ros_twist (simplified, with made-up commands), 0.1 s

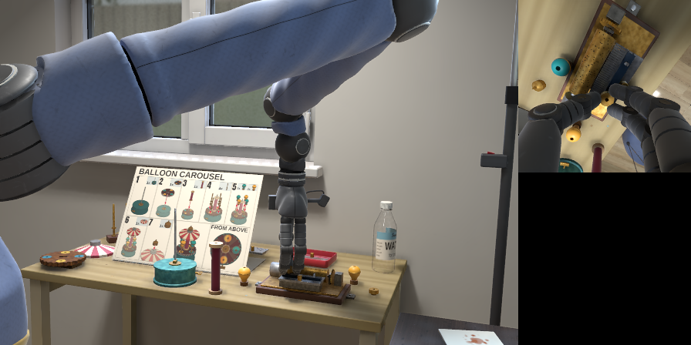R 762 -316 69, 1 1 -100, -85 -52 -1, 9, tips 0 -17 177, 15 15 178, -15 15 177. Camera -419 -803 446, 89 43 -14, 43 -90 2

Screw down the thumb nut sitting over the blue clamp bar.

twist: {linear: {x: -0.005, y: -0.001, z: 0.000}, angular: {x: -0.01, y: 0.03, z: -1.80}}
gripper: {position: 0.000}
thumb: {thumb_x: 0.000, thumb_y: 0.000, thumb_z: 0.000}
index: {index_x: 0.000, index_y: 0.000, index_z: 0.000}
middle: {middle_x: 0.000, middle_y: 0.000, middle_z: 0.000}
